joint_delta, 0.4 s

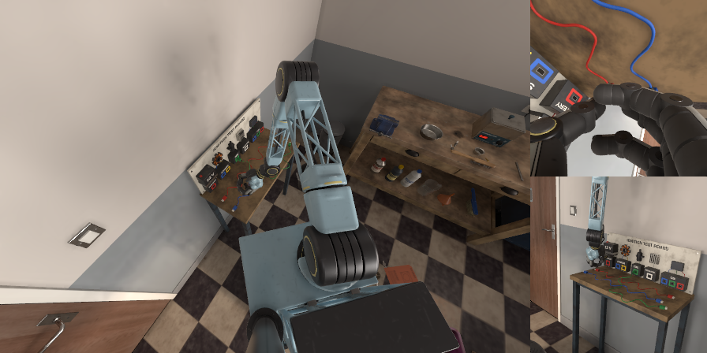R joints 5 70 8 113 -81 -33 -123, 575 203 100, 5 64 -77, -92 -27 -28, 20, tips 0 -29 176, 30 -16 151, 0 14 178, -30 -19 145. Torso joints 854. Base. Head -13 58. Camera 7 188 1140, 51 -11 -85, -22 -98 0

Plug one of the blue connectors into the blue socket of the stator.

R456512501525438511436501t500500500i500500500m500500500r500501501 B500500500
